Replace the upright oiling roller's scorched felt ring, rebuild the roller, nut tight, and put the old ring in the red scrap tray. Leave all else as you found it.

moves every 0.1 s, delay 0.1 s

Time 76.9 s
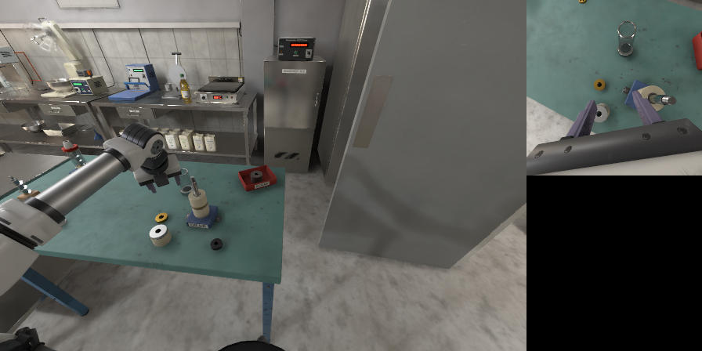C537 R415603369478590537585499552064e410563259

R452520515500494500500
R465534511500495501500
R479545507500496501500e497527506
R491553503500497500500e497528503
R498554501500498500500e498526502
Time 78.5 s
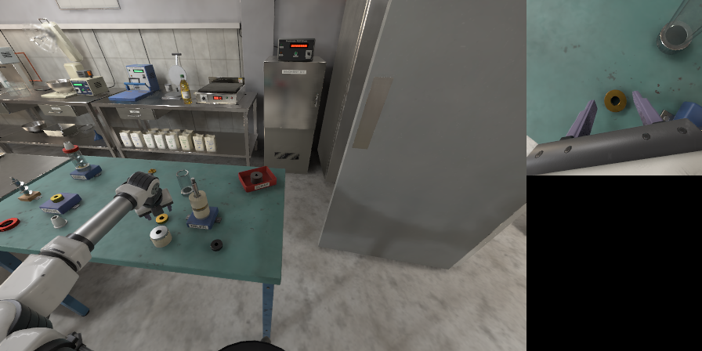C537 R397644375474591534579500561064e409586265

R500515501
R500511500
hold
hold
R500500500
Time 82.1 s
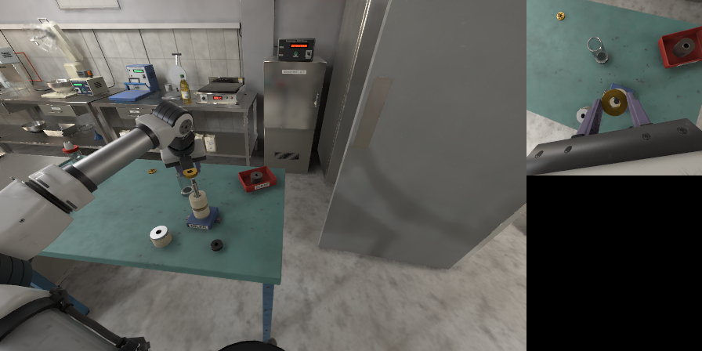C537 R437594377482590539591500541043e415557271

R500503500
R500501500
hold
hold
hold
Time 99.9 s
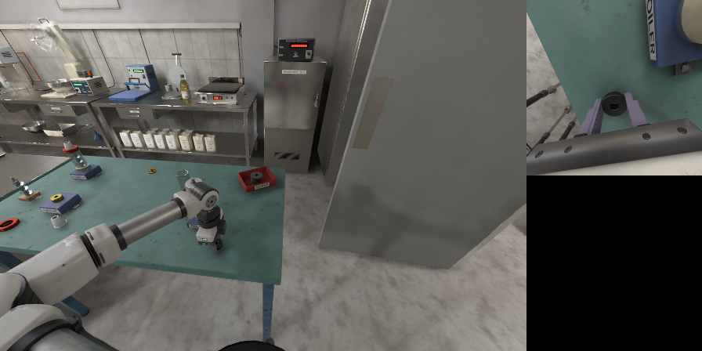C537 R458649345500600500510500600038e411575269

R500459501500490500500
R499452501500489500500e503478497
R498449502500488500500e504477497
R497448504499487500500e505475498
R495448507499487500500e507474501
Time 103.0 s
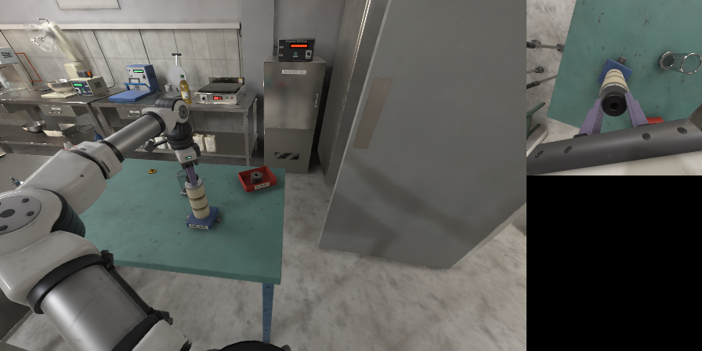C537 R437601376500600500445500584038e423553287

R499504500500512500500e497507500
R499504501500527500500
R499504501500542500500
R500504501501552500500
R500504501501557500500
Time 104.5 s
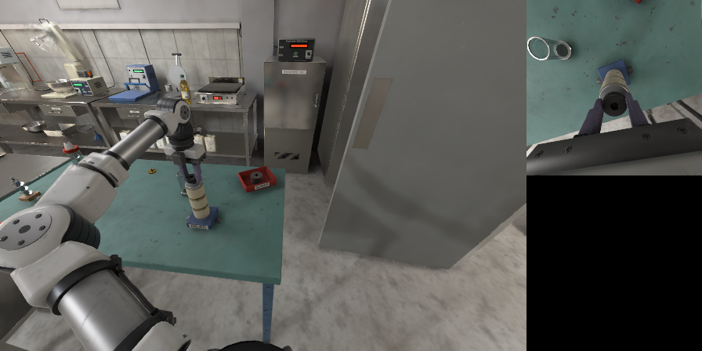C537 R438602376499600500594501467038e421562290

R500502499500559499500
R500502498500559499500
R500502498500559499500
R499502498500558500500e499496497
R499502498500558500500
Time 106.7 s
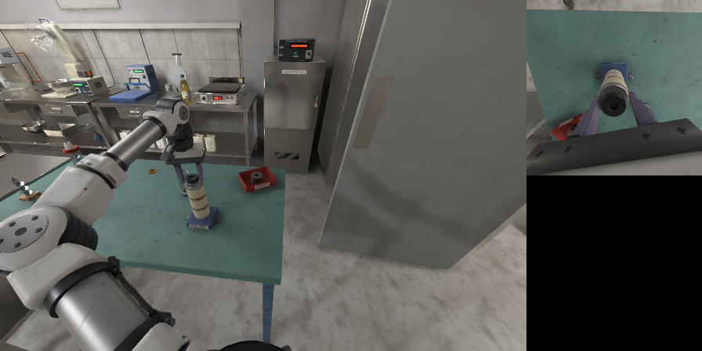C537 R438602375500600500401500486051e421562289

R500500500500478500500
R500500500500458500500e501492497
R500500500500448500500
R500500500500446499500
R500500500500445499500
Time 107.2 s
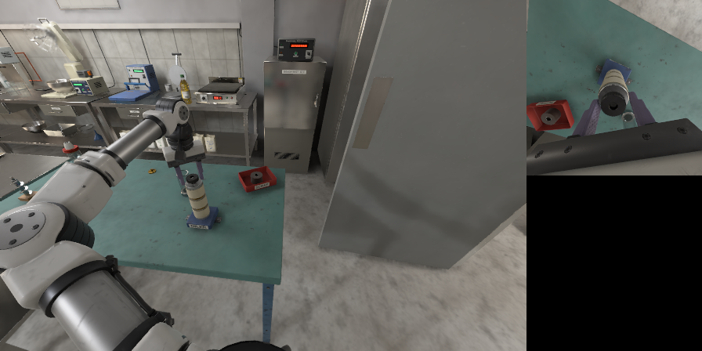C537 R438602375500600500425500434051e421559288

R500500500500445500500
R500500500499445500500
R500500500500445500500
R500500500500445500500
R500500500500445500500
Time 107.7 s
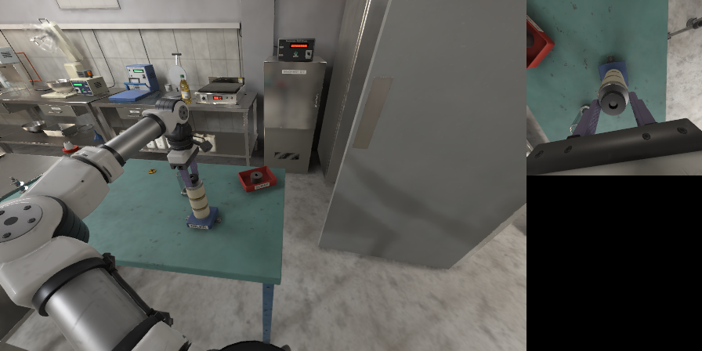C537 R438602376500600500504500400051e422556287

R500500501500445499500
R500500500500445499500
R500500500500445500500
R500500500499445500500
R501500500499445500500e501499501
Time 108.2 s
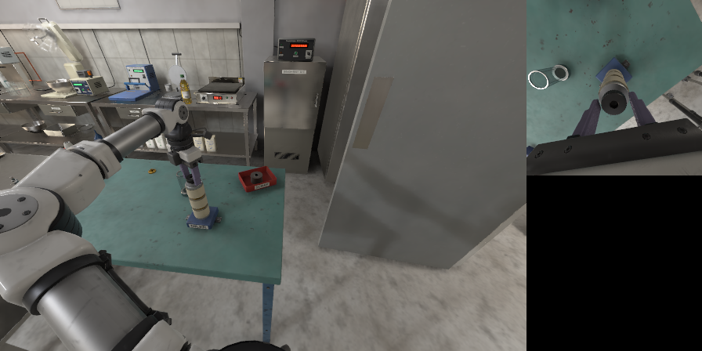C537 R438602376500600500585500448051e424551286

R500500500500445500500
R500501500500445500500
R500499500500445500500e499502500
R500499501500445500500
R500501501500445500500
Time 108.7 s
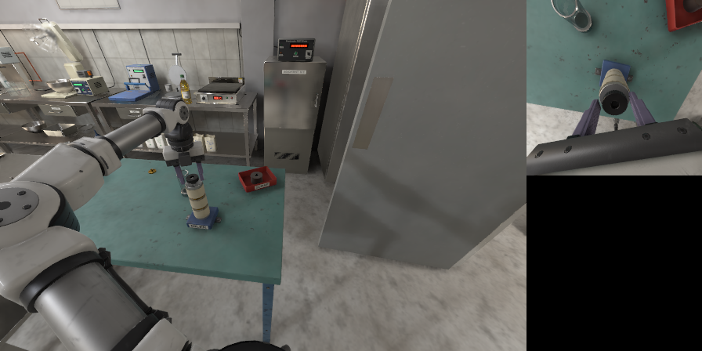C537 R438602376500600500591500542051e424550287

R500500500499445500500e501499500
R501500499500445500500e498505501
R500500500500445500500
R499500500500445500460e501497500
R500500500500445499460
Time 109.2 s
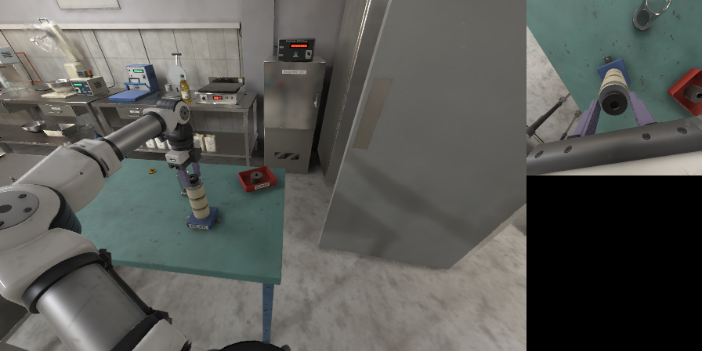C537 R438602376500600500515500599051e424550286

R500500500500449499460e498505501
R500500500499467500460
R500500500499487500490
R500500500499498500490
R500500500499501500490
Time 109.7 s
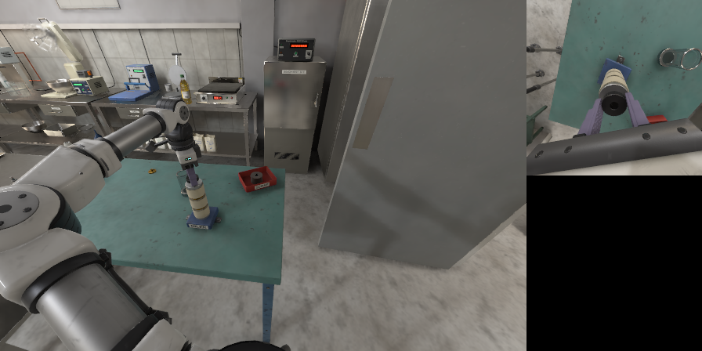C537 R438602376500600501449500586039e424551287

R500500500500509500500e499504502
R500500500500519500500
R500500500500536500500
R500500500500550500500
R500500500500557500500
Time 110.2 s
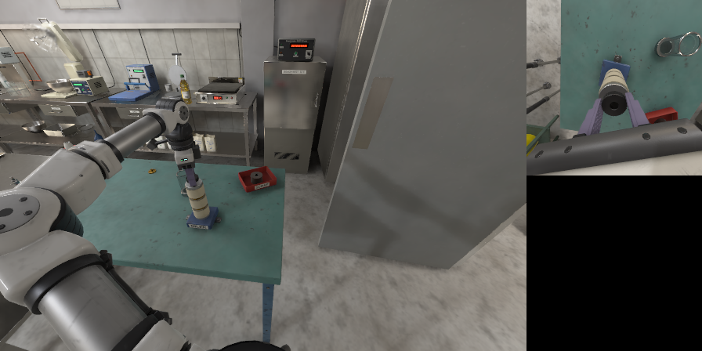C537 R438602376500600500474500597039e423553287

R500500500500558500500
R500500500500558500500e499505501
R500500500501558500500
R500500499501558500500
R500500499501558500500
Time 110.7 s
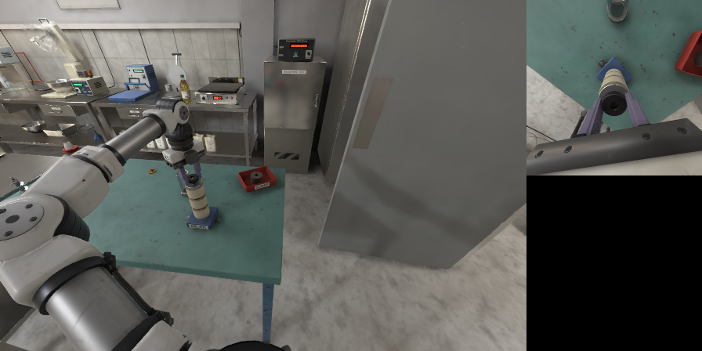C537 R438602376500600500569500572039e422556288

R500500499501558500500
R500500499501559500500
R500500499501559500500
R499500499501558500500
R499500499501558500500
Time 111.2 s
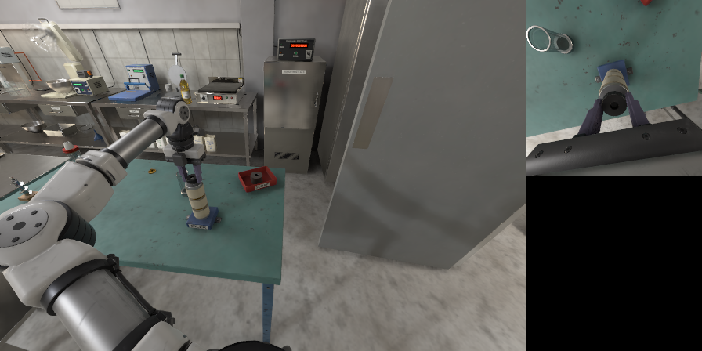C537 R438602376500600499597500477039e422560289

R499500499501558499500
R499500499501558499500
R499500499501558499500e499502500
R499500499501558499500
R499500500501558499500e499500498
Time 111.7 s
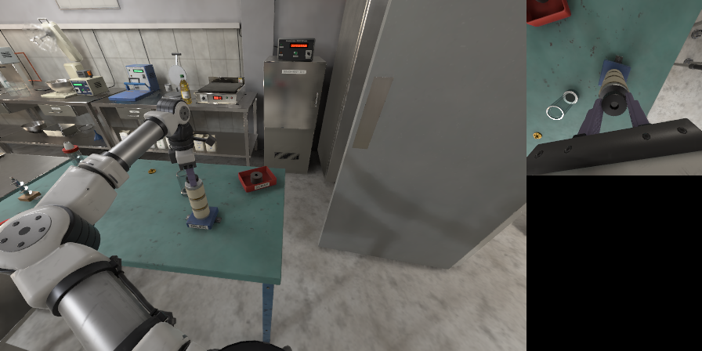C537 R438602376499600499530500404039e421563289

R499500500501558499500e500493497
R499500500501559499500
R499500500501559499500
R499500500501558499500
R499500500501558499500
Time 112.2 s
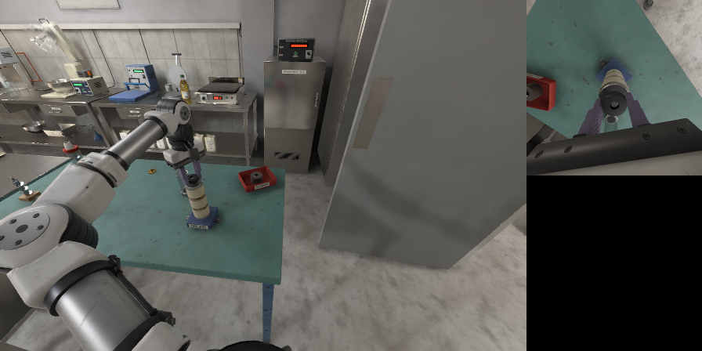C537 R438602376499600500432499427039e421562289

R499500500501554499500
R499500500500535499500
R499500500500514499500
hold
hold
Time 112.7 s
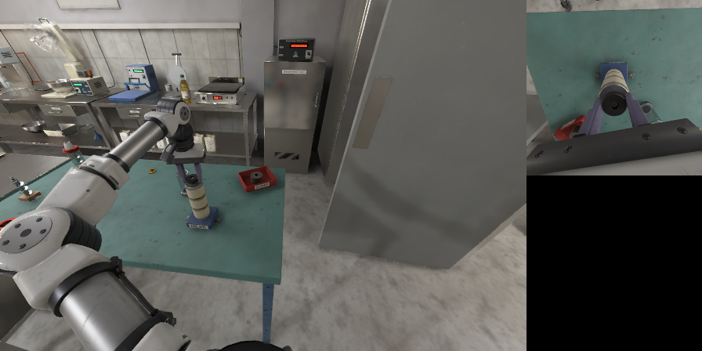C537 R438602376499600500400499491039e421564290

R499500500500497499512
R499500500500495499500
hold
hold
hold
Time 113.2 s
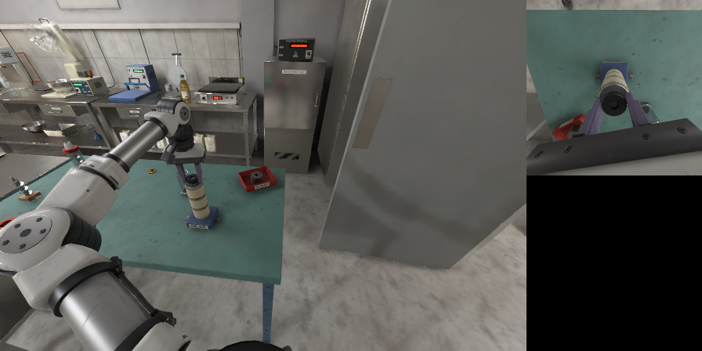C537 R438602376499600500401499487048e421564290

R501500500500495499500
R501500500500477500500
R500500500500458500500
R500500500500448500500
R500500500500446500500
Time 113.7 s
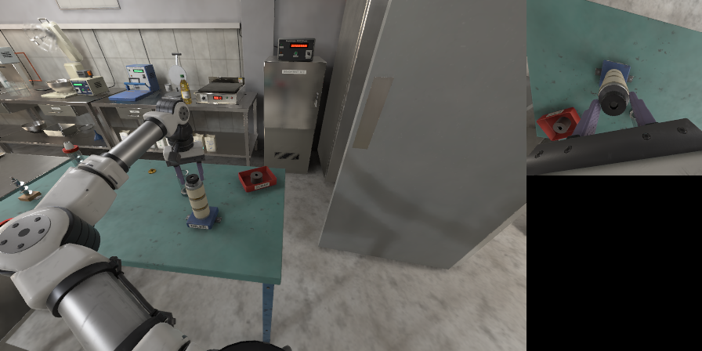C537 R438602376500600500410500457051e421563289

R500500500500445500500
R500500500500445500500
R500500500500445499500
R500499500500445499500
R500499500499445500500
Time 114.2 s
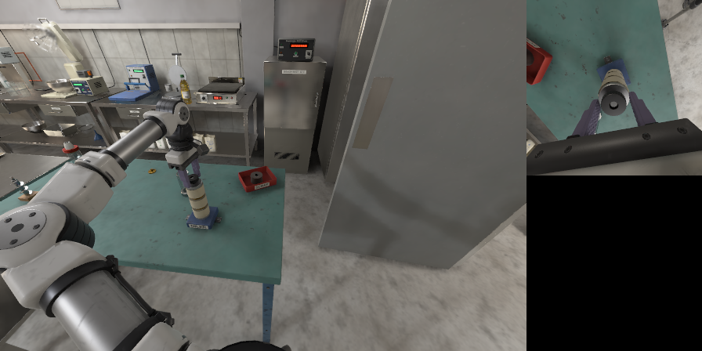C537 R438602376500600500484500401051e421560288

R500500500499445500500
R500500500500445500500
R500500500500445500500
R500500500500445500500
R500500500500445500500
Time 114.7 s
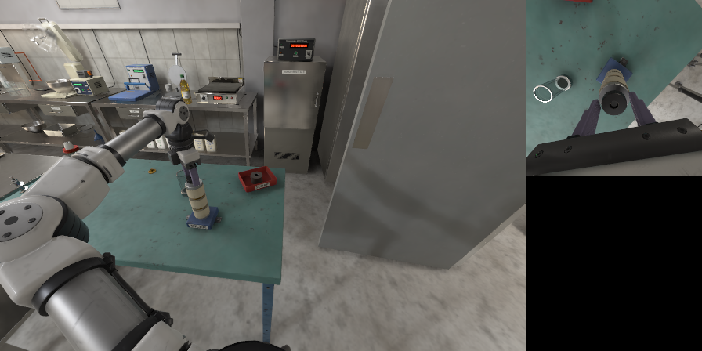C537 R438602376500600500580500440051e423555288

R500500500500445500500
R500500500500445500500
R500499500500445499500
R500500500500445499500
R500499500499445500500e500500500
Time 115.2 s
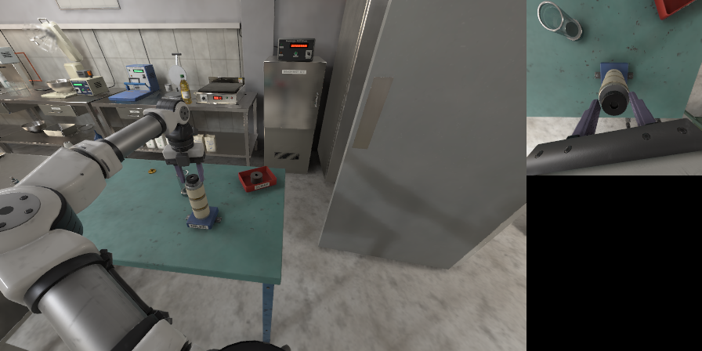C537 R438602376500600500597500524051e424551287

R500500500499445500500
R500500500500445500500
R500500500500445500500e500501500
R501499500500445500500
R500501500499445500460e501500501
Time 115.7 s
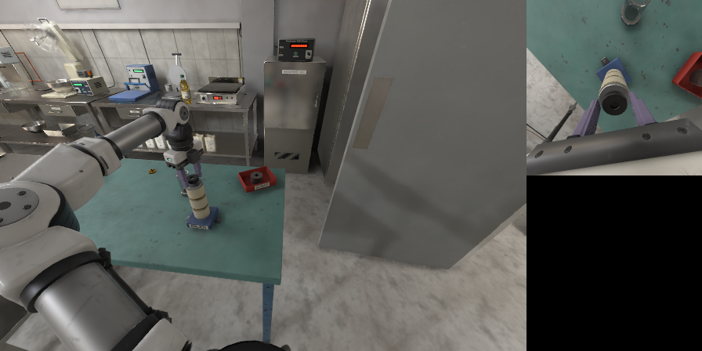C537 R438602376500600500534500594051e424550287

R500500500499445500460e499503501
R500500500500449500460
R500500500500467500500
R500499500500487500460e500501500
R500500500500498500490
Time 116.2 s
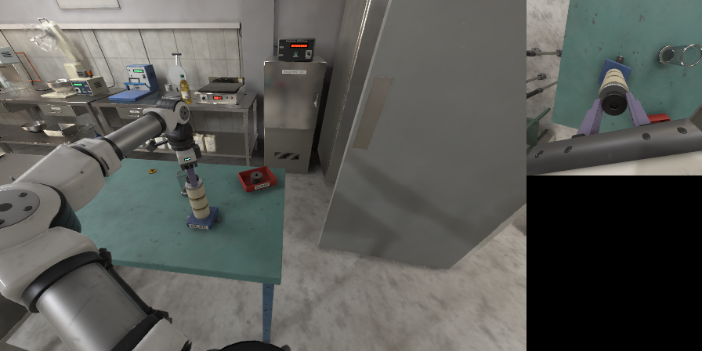C537 R438602376500600500449500586038e424550287

R500500500500502500490
R500500500500509500490
R500500500500519500500
R500500500500535500500
R500500500500549500500
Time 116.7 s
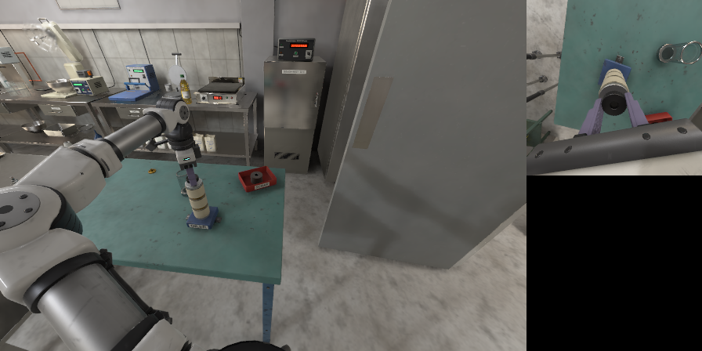C537 R438602376500600500460500592038e424551287

R500500500500557500500
R500500500500558500500
R500500500501558500500e498505500
R500500500501558500500
R500500499501559500500
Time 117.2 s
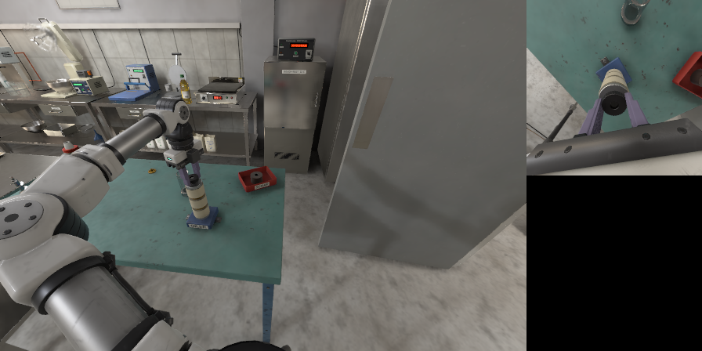C537 R438602376500600500552500585038e423555288

R500500499501559500500
R500500499501558500500
R500500499501558500500
R500500499501558500500
R499500499500558500500
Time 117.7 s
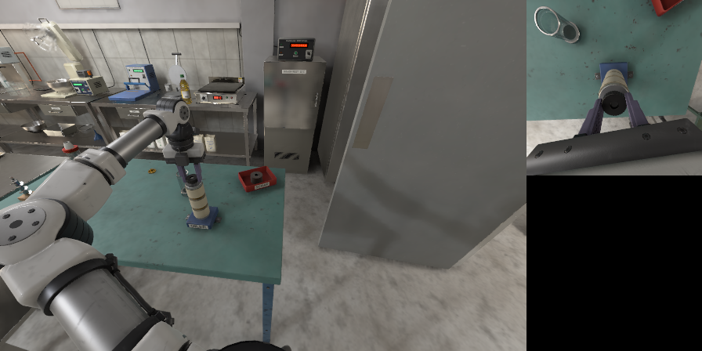C537 R438602376500600500600500498038e422559288

R499500499500558500500
R499500499501558500500
R499500499501559500500
R499500499501559500500
R499500499501558500500e499500499
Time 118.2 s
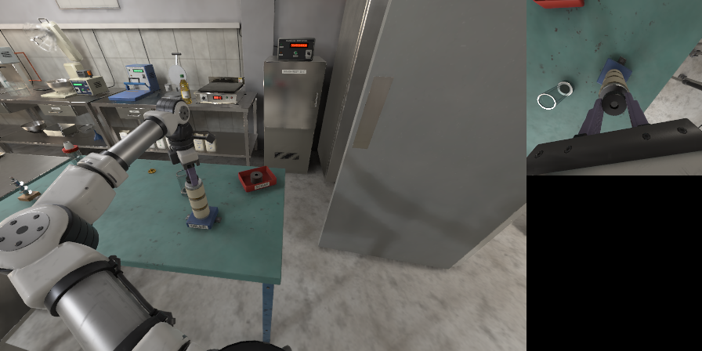C537 R438602376500600500539500408038e421563289

R499500500501558500500
R499500500501558499500e500495499
R499500500501558499500e500493497
R499500500501558499500
R499500500501558499500
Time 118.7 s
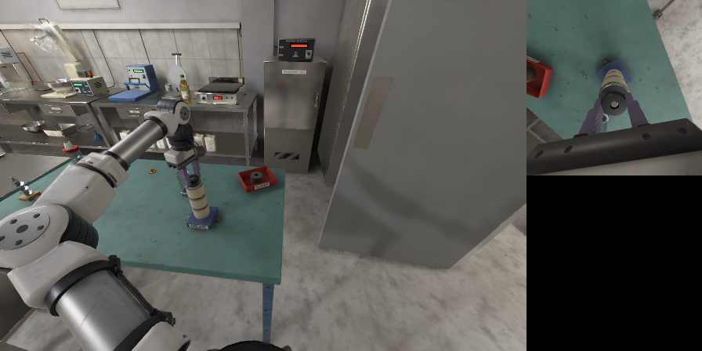C537 R438602376499600499441499420038e421561289

R499500500501558499500
R499500500501555499500
R499500500501535499500
R499500500501514499500
hold
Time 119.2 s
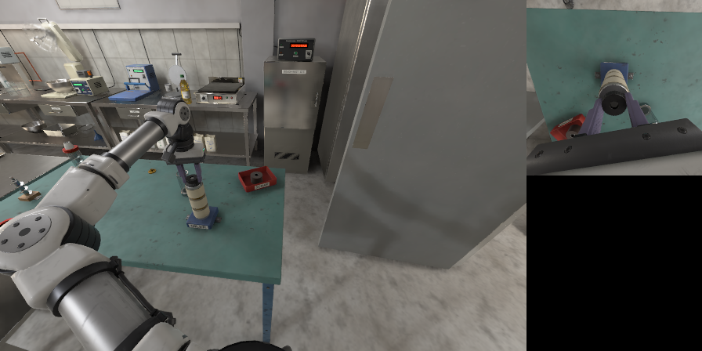C537 R438602376499600500401499488038e421563289

hold
R499500500500497499513
R499500500500495499500
hold
R500500500500498499500
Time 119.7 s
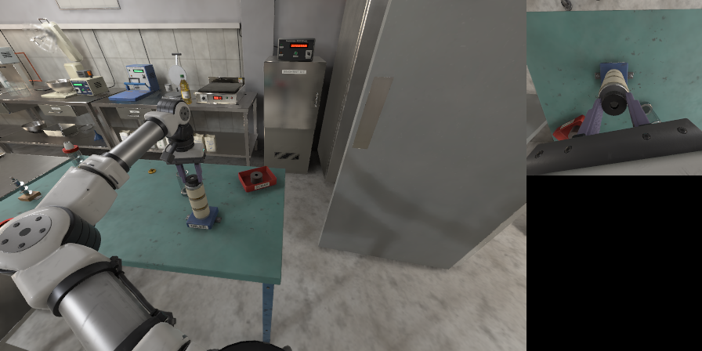C537 R438602376499600500401499488048e421563290

hold
R501500500500496500500
R500500500500478500500
R500500500500458500500
R500500500500447500500
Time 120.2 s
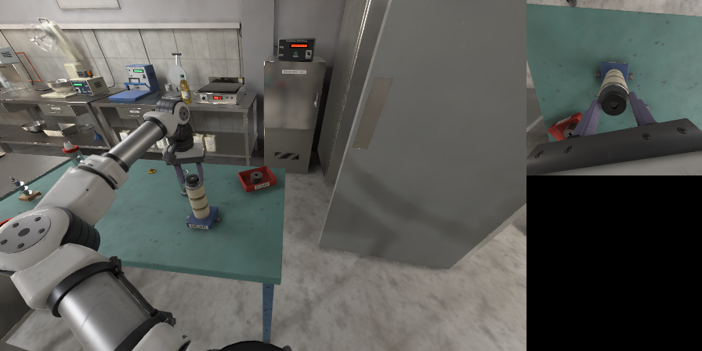C537 R438602376500600500406500466051e421563289

R500500500500445500500
R500500500500445500500
R500500500500445500500
R500500500500445500500
R500500500500445499500
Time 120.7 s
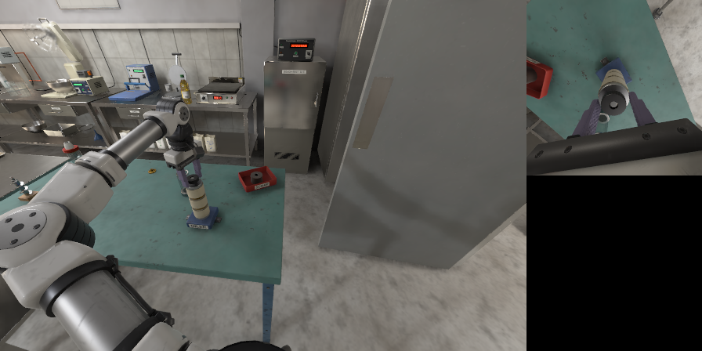C537 R438602376500600500466500406051e421560288

R500500500500445499500
R500500500500445500500
R500499500499445500500
R500500500499445500500
R500500501500445500500
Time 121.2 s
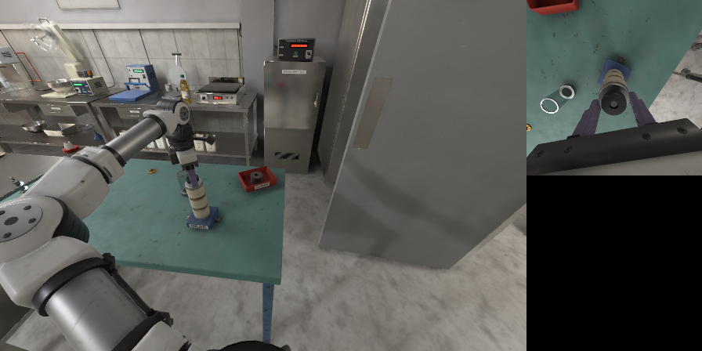C537 R438602376500600500559500419051e422556288

R500500500500445500500
R500500499500445500500
R500500500500445500500
R500500500500446500500
R500499500500446500500e500499500
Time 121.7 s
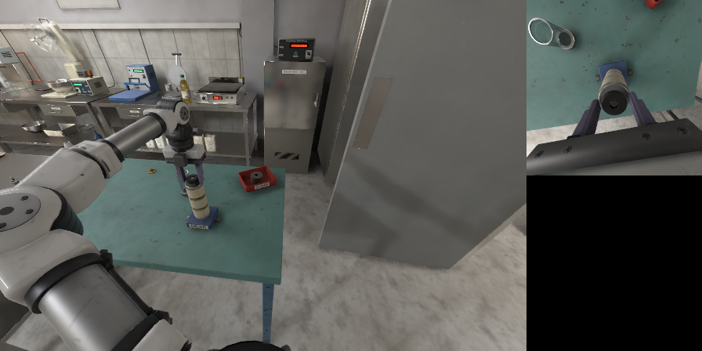C537 R438602376500600500600500505051e424551287

R500500500500445500500
R500501500500445499500
R500500500500445500500e500500500
R500499500499445500500e499505502
R500500500499445500500
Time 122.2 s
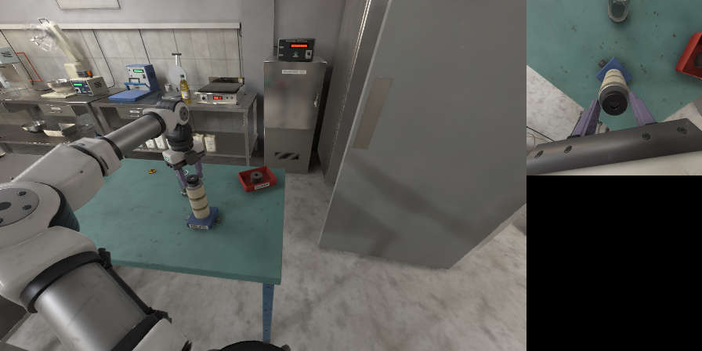C537 R438602376500600500552500585051e424550287

R500500500500445500460e501497500
R500500500500445500460
R500500500500449500460e498505501
R500500500500467500500
R500501500500487500460
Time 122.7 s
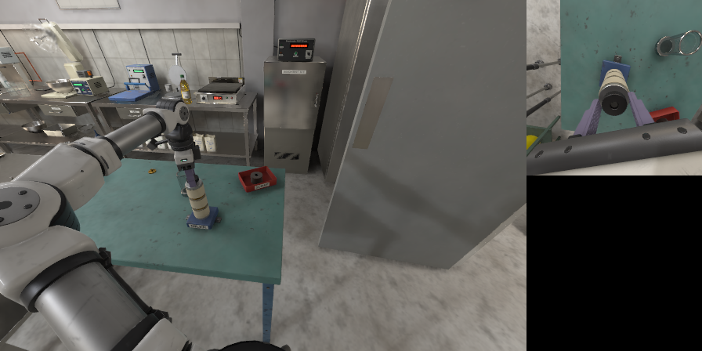C537 R438602376500600500459500591041e424550287

hold
R500501500500501500500
R500501500500509500500
R500501500500519500500
R500501500500536500500
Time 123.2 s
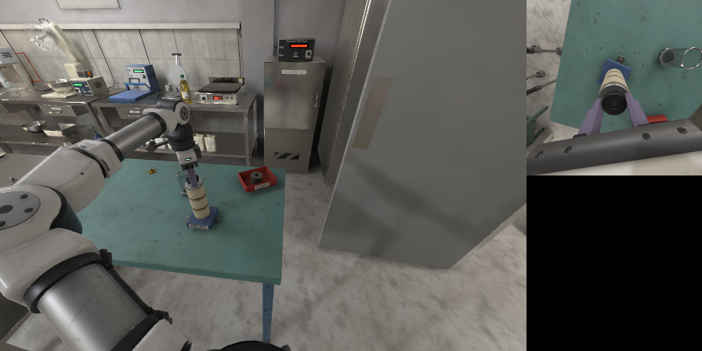C537 R438602376500600500453500588039e424551287

R500501500500550500500e496513502
R500501500500557500500
R500501500500559500500
R500501500500559500500e499504500
R500501500501559500500
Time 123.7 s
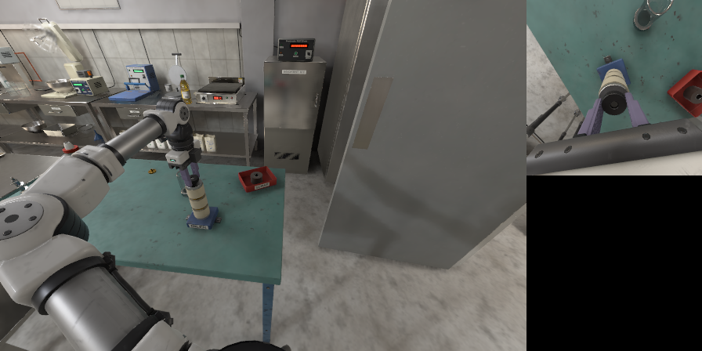C537 R438602376500600500534500594039e422556288

R500501499501558500500
R500501499501558500500
R500501499501558500500
R500501499501559500500
R500501499501559499500
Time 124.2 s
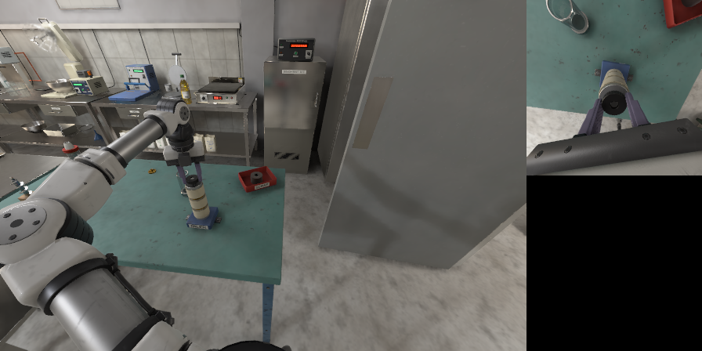C537 R438602376500600499600500508039e422559289

R499501499501558499500
R499501499501558499500
R499501499501558499500
R499501499501558499500
R499501499501558499500e499501500
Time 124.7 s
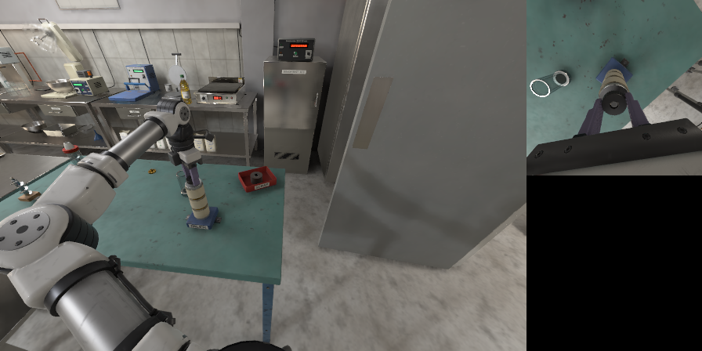C537 R438603376499600500566500424039e421562289

R499501499500558499500
R499501500500558500500
R499501500500559500500e500497498
R499501500501559500500
R499501500501558500500
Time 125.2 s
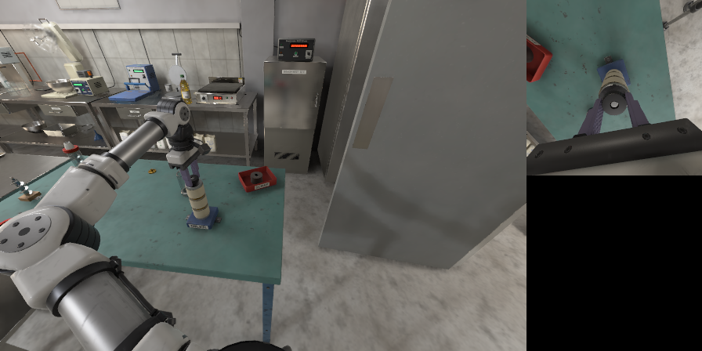C537 R438603376500600500468500405039e421562289

R499501500501558500500
R499501500501558500500
R499501500501554499500
R499501500501535499500
R499500500500514499500
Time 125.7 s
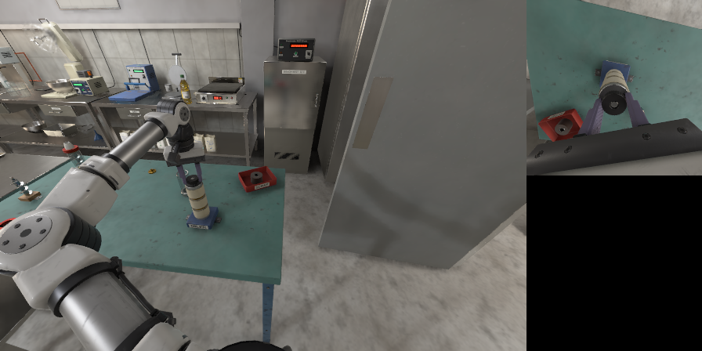C537 R438603376499600500401499485039e421564290

hold
hold
R499500500500497499512
R499500500500495499500
hold
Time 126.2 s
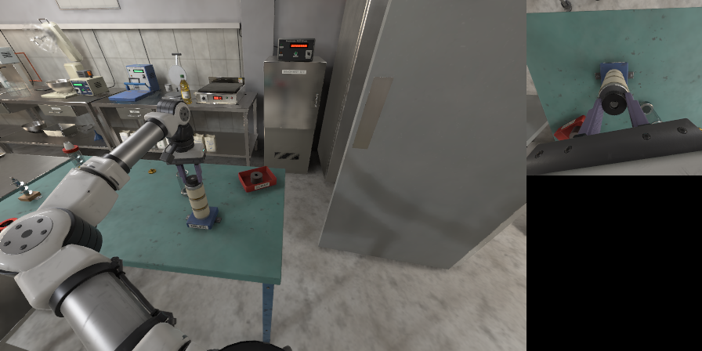C537 R438603376499600500401499489039e421565290

hold
hold
R500500500500496500500
R501500500500477500500
R501500500500456500500
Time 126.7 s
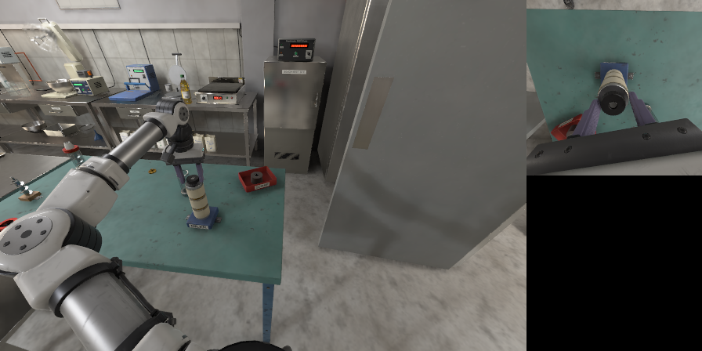C537 R438603376500600500402500481051e421564290

R500500500500445500500
R500500500500443500500
R500500500500443500500
R500500500500443500500
R500500500500443499500
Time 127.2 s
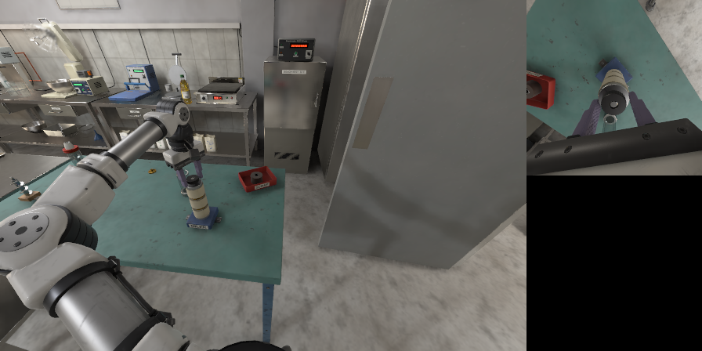C537 R438603376500600500451500413051e421562289

R500500500500443499500
R500500500500443500500
R500500500499444500500
R500500500499444500500
R500500500500443500500
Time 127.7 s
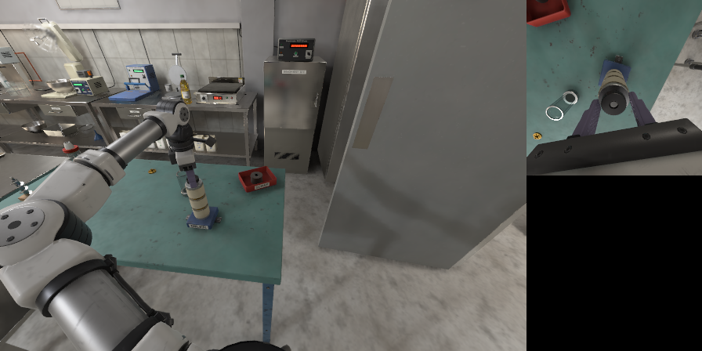C537 R438603376500600500548500412051e422558288

R500500500500443500500
R500500500500443500500e503487497
R500500500500443500500
R500500500500443500500
R500500500500443500500
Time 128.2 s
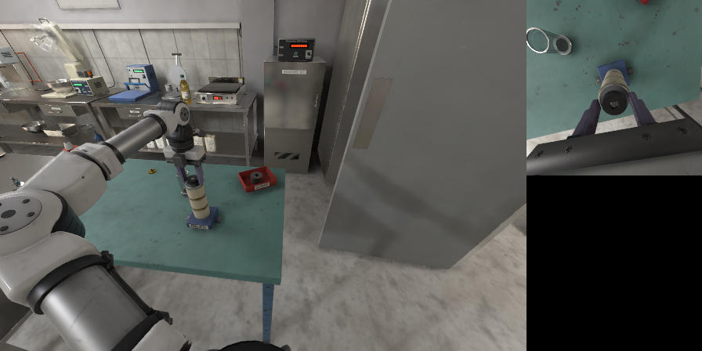C537 R438603376500600500600500505051e424552287

R500500500500443500460e500500500
R500500500500443500460
R500500500500447499460
R500499500500466500500
R500500500500486500460
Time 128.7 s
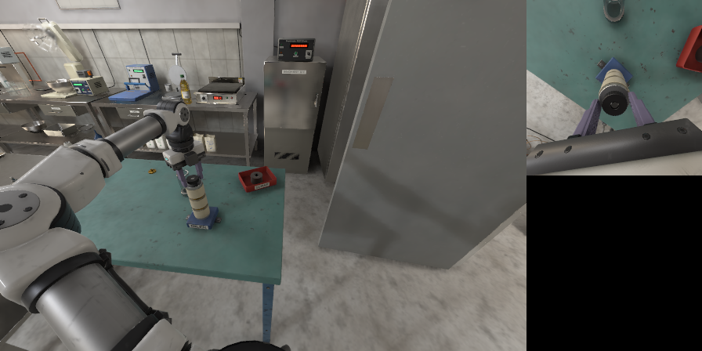C537 R438603376500600500558500581043e424550286

R500500500500498500490
R500500500499502500490
R500500500500509500490
R500500500500519500500
R500500500500534500500
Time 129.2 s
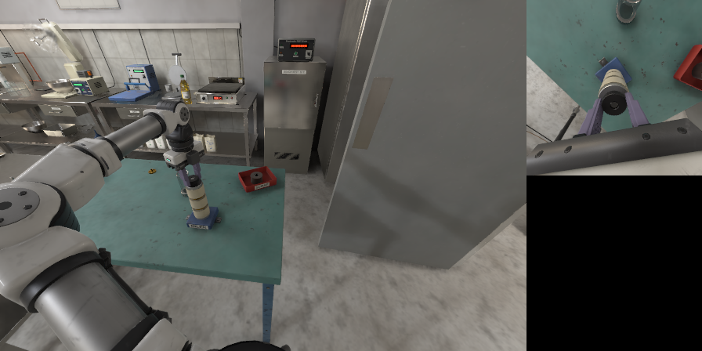C537 R438603376500600500552500585039e424549287

R500500500500547500500
R500500500500554500500
R500500500500556500500
R500500500501556500500
R500500500501556500500
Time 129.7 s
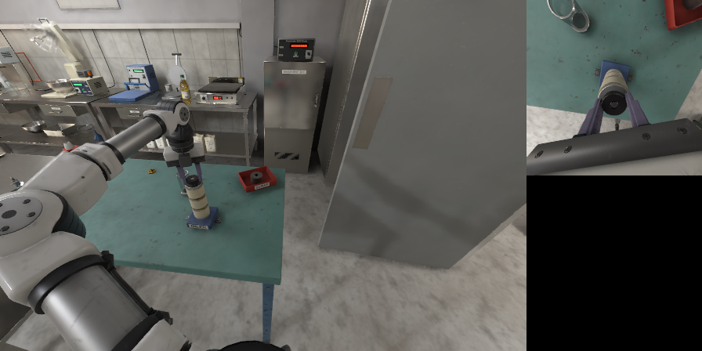C537 R438603376500600500598500522039e423554287

R499500500501555500500
R499500500501555500500
R499500500501556500500
R500500500501556500500
R500500500501556500500
